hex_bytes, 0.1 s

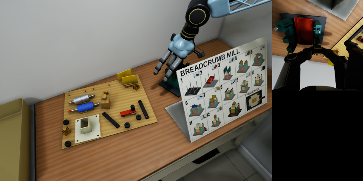R 146 514 611, -21 97 9, -72 -9 -69, 10, tips 0 -18 175, 30 94 176, 0 15 177, -30 95 176. Base. Camera 653, -6 74 67, 100 8 0

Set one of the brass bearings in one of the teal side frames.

8087FB813800800800FFF800800800800800800800800800800800800800800800
